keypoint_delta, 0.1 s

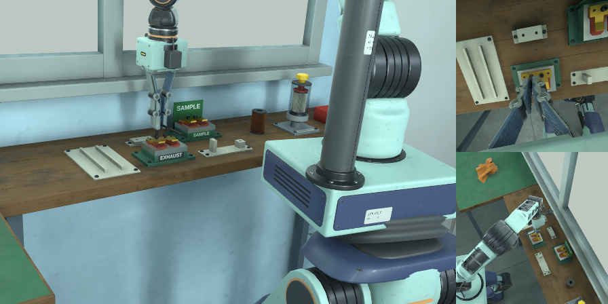R -126 365 1167, -1 100 2, 75 0 66, 4. Camera 454, 3 35 94, 100 -8 0

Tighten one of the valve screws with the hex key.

R497501498501500513503500490
